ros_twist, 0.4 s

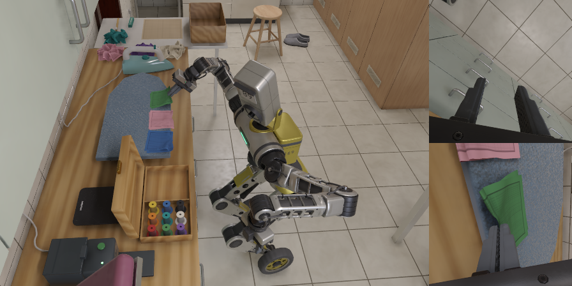R 354 -356 106, 68 -14 -72, 71 -10 70, 2. L 247 468 64, 0 0 -100, -26 97 0, 40. Base. Camera 572 1003 1128, -22 -68 -70, -96 29 3

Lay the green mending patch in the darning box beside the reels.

right_twist: {linear: {x: 0.035, y: -0.007, z: 0.104}, angular: {x: 0.05, y: 0.22, z: 0.00}}
right_gripper: {position: 0.000}
left_twist: {linear: {x: 0.000, y: 0.000, z: 0.000}, angular: {x: 0.00, y: 0.00, z: 0.00}}
left_gripper: {position: 0.040}
cmd_vel: {linear: {x: 0.000, y: 0.000}, angular: {z: 0.000}}
